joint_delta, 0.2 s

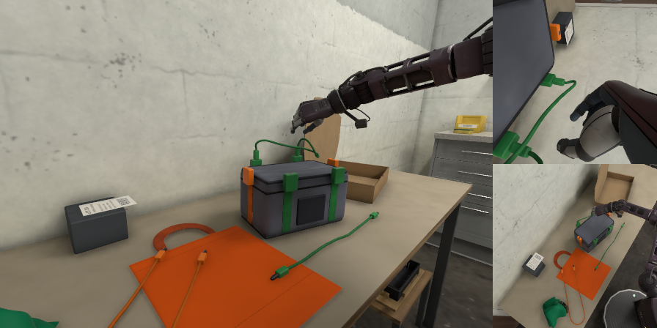R joints 77 128 -92 83 -28 29 57, 211 -710 250, 34 -70 -63, 91 40 5, 16, tips 12 19 105, 13 59 106, 5 36 63, -8 34 55, -18 33 50. Torso joints 631. Base. Camera 290 25 314, 10 -97 -22, -99 -11 1

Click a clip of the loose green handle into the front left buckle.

R498504502507499497501499t500500500i500500500r500500501l501500499 B476520454
